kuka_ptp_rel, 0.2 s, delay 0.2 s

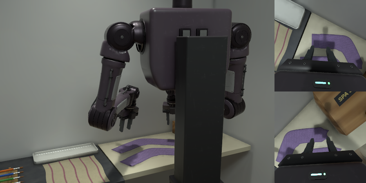R joints 5 8 -23 95 0 -88 47, 491 -138 124, 20 -9 -98, -41 -91 0, 43. L joints 1 15 -27 103 -5 -87 65, 459 143 128, 24 12 -96, 52 -85 2, 42. Torso joints 901. Base. Camera -888 383 601, 96 -22 -20, -23 -97 -1

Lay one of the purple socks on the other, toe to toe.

R: PTP_REL {A1 0.75, A2 -1.47, A3 1.15, A4 -4.72, A5 -0.43, A6 1.84, A7 -0.94}
R: GRIP(39.3)
L: PTP_REL {A1 0.68, A2 -2.34, A3 2.70, A4 -5.12, A5 -0.74, A6 1.77, A7 -2.03}
L: GRIP(39.7)
